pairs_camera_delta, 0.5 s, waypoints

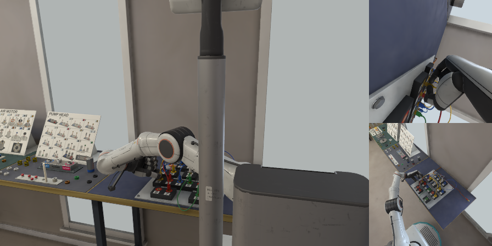R -111 250 1302, 91 36 20, -14 -18 97, 0, tips 24 50 155, 26 79 158, 9 64 89, -14 61 79, -32 60 72. Base. Camera 1477, -2 -97 -26

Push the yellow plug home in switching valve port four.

position x=+3 y=-12 z=-5 rotation rx=+0.2 ry=-4.5 rz=+20.8 grip=+10 thumb thumb_x=+0 thumb_y=-5 thumb_z=-1 index index_x=-1 index_y=+9 index_z=-1 middle middle_x=-1 middle_y=-2 middle_z=+14 ring ring_x=+0 ring_y=-2 ring_z=+10 little little_x=+1 little_y=-3 little_z=+9 | base forward=+0 left=+0 turn_left=+0.0
